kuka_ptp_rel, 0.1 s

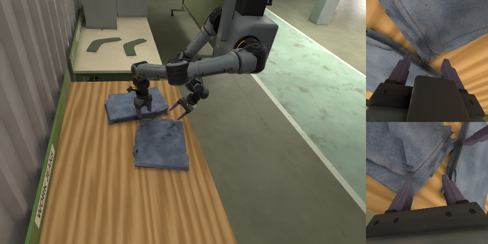R joints 31 13 -91 109 -21 -104 -122, 307 41 898, 59 -11 -80, 61 -59 53, 61. L joints 81 8 -109 71 -67 4 -78, 489 28 901, -10 -6 -99, 78 62 -11, 66. Torso joints 518. Base. Camera 592 1172 1810, -22 -74 -64, -97 19 12

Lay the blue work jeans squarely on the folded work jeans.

R: PTP_REL {A1 -1.66, A2 0.26, A3 2.20, A4 0.30, A5 1.42, A6 0.45, A7 0.38}
R: GRIP(64.6)
L: PTP_REL {A1 -0.24, A2 -0.12, A3 0.33, A4 0.25, A5 -0.94, A6 -0.76, A7 3.08}
L: GRIP(68.8)
